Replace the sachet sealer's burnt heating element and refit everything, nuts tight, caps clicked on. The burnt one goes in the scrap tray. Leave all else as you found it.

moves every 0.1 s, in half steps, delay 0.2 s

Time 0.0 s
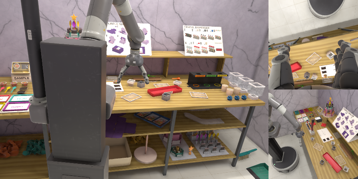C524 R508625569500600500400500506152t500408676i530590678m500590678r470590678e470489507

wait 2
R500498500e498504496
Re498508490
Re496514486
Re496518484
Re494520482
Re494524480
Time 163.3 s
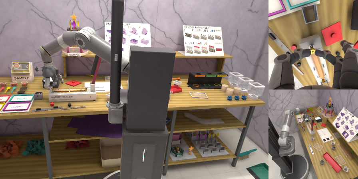C524 R363661602502599514511486598010t500481659i530597675m500515661r470597676e439558542

R492482481495438491500
R492494477493428491500
R494494479491424491500e503502510
R494492479491424491500e503504510
R492492477493424493500
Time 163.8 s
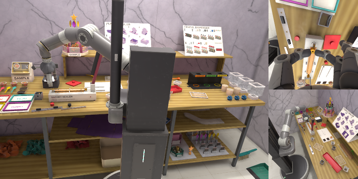C524 R362653598502599510461492592010t500481658i530594677m500514660r470595676e442554544

R494492479493424493500
R496492479492424495500
R494494479490424495500
R494492479490424495500
R494492479492426497500
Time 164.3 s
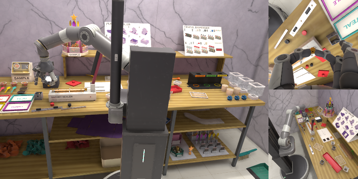C524 R360652592503600504409501540010t500481658i530594677m500514660r470595676e444554548

R496492479492426499500
R496492479490424499500
R494494481490424499500
R494494479492424501500
R494492479492424503500
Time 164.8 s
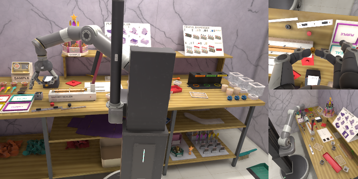C524 R359649586504600498408503461010t500481658i530594677m500514660r470596676e445555553

R494492479490424503500
R494494479490424503500
R494494479492424503500
R494494479491424505500
R494502479489426507500
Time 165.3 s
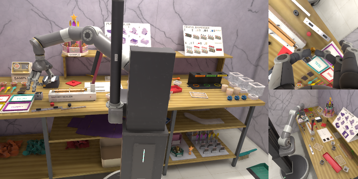C524 R357648580505600493452496412010t500481658i530594677m500514660r470596676e446556555

R494516479489426507500
R494540479491426507500
R494564479491432507500
R497592488493454505500
R498610496498480504500
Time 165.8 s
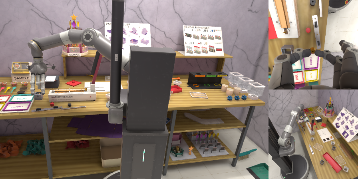C524 R355656574506599487529486405010t500481658i530594677m500514660r470596676e444563559

R500608498500494502500
R500592498
R500564500
R500540500
R500516500
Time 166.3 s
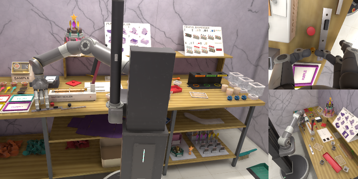C524 R355681573506599486538485409010t500481658i530594677m500514660r470596676e440574562

hold
hold
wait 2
Rt500505497m500492496
Rt500500499m500499500
Rt500498500m500501500
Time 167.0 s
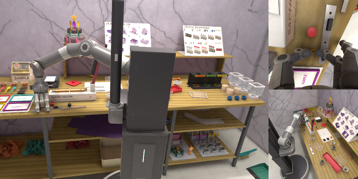C524 R355684573506599486538485409010t500482658i530594677m500515660r470596676e440577562

Rt500497500m500503500
Rt500495501m500505500
Rt500495500i500515492m500507500r500514492
Ri500517491r500519489
Ri500517490r500520488
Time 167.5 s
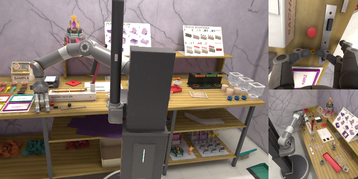C524 R355684573506599486538485409015t500479658i530594677m500517661r470596676e440577562

Ri500516489r500516489
Ri500513490r500510492
R500494500i500509493
R500482500i500504496r500503497
R502480500r500505496
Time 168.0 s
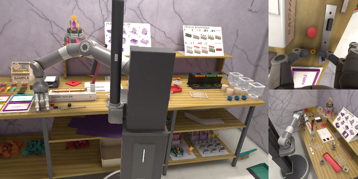C524 R355684573506599486538485409023t500476658i530620661m500522661r470622660e440577562

R502490500
Rr500503497
hold
hold
R500468500t500501500m500497499
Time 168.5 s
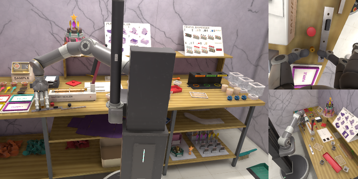C524 R355681573506599486538485409024t500475658i530624657m500522661r470625657e440575562

R502436502500502500500t500504498i500496503m500492496r500496504
R506406503500506498500t500502500i500500501m500497499r500499501
R510392505500514496500t500505498i500496503m500493497r500496504
R515386510503528494500t500500501i500502499m500500501r500501499
R525390515503544490500t500500501i500502498m500503502
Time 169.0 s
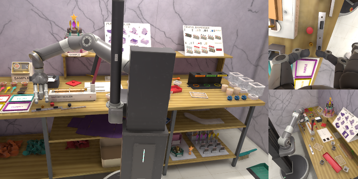C524 R356662574506599486533485407015t500478657i530622659m500517658r470622659e444565561

R534410522505560487500
R539438526508570485500e516458484
R541466527508574483500
R543486527508576483500i500503497
R543504529510576485500i500503497
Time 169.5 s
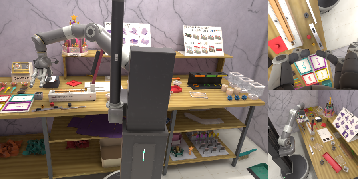C524 R364641579509599488481490402018t500478658i530620661m500519660r470624657e449553558

R543512529512574485500i500503497
R543514527512574485500i500503497
R541514527512574485500i500503497
R541516527514574485500
R541516527513572487500i500505496
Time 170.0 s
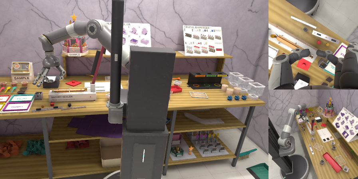C524 R376643587515598489420505441018t500478658i530617664m500519660r470625657e452547556

R541516527515572488500
R543516529516574486500i500506495
R541516527515574488500i500505496e496496485
R541516527517574488500i500504496e496496483
R542514525519572488500i500503497
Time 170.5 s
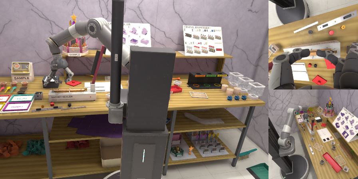C524 R389649595520597490404522517018t500478658i530622660m500519660r470625657e453544554

R541516527519572488500
R541516527519574488500
R541516527519572488500
R541516527521572488500
R541516527521572488500
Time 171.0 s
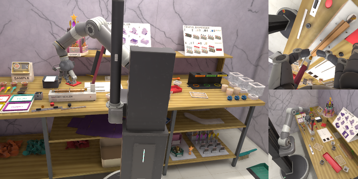C524 R399652602525597492437522575018t500478658i530624657m500519660r470625657e452544552

R541516527523572488500
R541516527523572490500
R541514527525572491500
R541514527525570489500e482514484
R538514524523564490500e481518486
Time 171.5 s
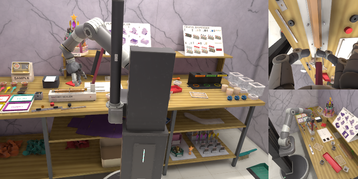C524 R413657611530595493511503599018t500478658i530624657m500519660r470625657e449546549

R532514520521554492500
R525508515515538496500
R513504509508522497500
R506502505504510498500
hold
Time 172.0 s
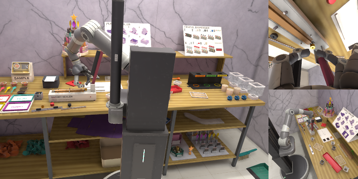C524 R420660616534594494553486583018t500478658i530624657m500519660r470625657e446550547

hold
hold
R502500500
hold
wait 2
R500508498500502500500
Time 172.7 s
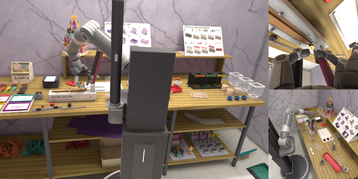C524 R421660616534594495554485583018t500478658i530624657m500519660r470625657e446550547

R500518496
R502524496
R502522498
R500512500
hold
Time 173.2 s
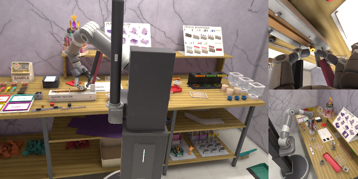C524 R421664615534594494555485582018t500478658i530624657m500519660r470625657e445551547

hold
hold
Rt500505500m500495500
R500500500500496500500
R500500500500492500500t500505500m500495500
R502500500500488500500t500499500m500495500
